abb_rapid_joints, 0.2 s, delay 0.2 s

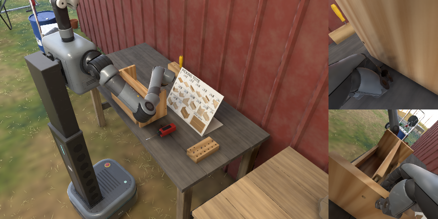R joints 6 55 -23 118 81 -70 -49, 437 -198 993, -3 0 -100, 12 99 0, 11, tips 17 31 123, 25 59 125, 6 59 124, -14 58 120. L joints 21 54 -60 81 95 -22 -30, 472 256 783, -15 -20 -97, -82 58 1, 0, tips 38 -63 102, 25 -43 65, 6 -41 65, -13 -38 59. Torso joints 837. Base. Camera -481 -1199 2048, 53 54 -66, 70 -71 -1
T_ROB_R: MoveAbsJ [6.5,55.1,-23.0,118.0,80.9,-69.6,-48.9], vmax, fine, tool0;
T_ROB_R: g_MoveTo 11.0;
T_ROB_R: Set_thumb [16.9,31.5,123.0];
T_ROB_R: Set_index [24.6,59.2,124.8];
T_ROB_R: Set_middle [5.6,58.7,123.9];
T_ROB_R: Set_ring [-13.6,58.0,120.4];
T_ROB_L: MoveAbsJ [20.9,54.4,-60.4,80.8,94.7,-21.6,-29.6], vmax, fine, tool0;
T_ROB_L: g_MoveTo 0.0;
T_ROB_L: Set_thumb [37.9,-63.4,102.2];
T_ROB_L: Set_index [24.8,-42.7,65.0];
T_ROB_L: Set_middle [5.6,-40.6,64.6];
T_ROB_L: Set_ring [-13.0,-37.8,59.3];
Set_torso [836.6];
Set_base [0.0,0.0,0.0];

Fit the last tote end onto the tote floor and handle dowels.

T_ROB_R: MoveAbsJ [8.4,53.4,-25.0,116.8,80.2,-70.1,-47.4], vmax, fine, tool0;
T_ROB_R: g_MoveTo 0.0;
T_ROB_R: Set_thumb [24.8,78.5,94.9];
T_ROB_R: Set_index [21.6,26.3,105.8];
T_ROB_R: Set_middle [5.6,41.4,114.6];
T_ROB_R: Set_ring [-13.6,51.2,117.6];
T_ROB_L: MoveAbsJ [20.8,54.5,-60.4,80.9,94.7,-21.6,-29.6], vmax, fine, tool0;
T_ROB_L: g_MoveTo 0.6;
T_ROB_L: Set_thumb [37.7,-64.4,101.3];
T_ROB_L: Set_index [24.8,-42.0,64.4];
T_ROB_L: Set_middle [5.6,-40.8,64.2];
T_ROB_L: Set_ring [-12.8,-37.9,59.3];
